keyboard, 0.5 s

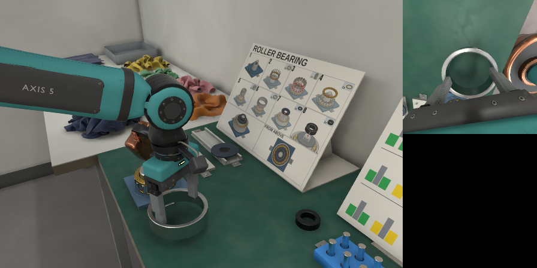R -76 424 525, 0 100 0, -61 0 -79, 87. Camera 486, -3 45 89, 100 6 0

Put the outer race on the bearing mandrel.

> a39 r45 w86 z7
